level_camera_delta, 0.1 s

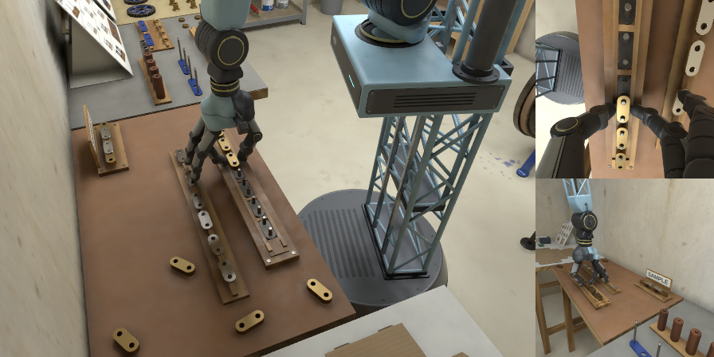R -89 627 765, 0 100 -1, -93 0 -36, 23, tips 0 -27 176, 30 95 175, 0 20 178, -30 95 176. Camera 672, 0 67 74, 100 1 0

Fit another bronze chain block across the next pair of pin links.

R500500500500500500508t500496500i500511494m500506500r500512494
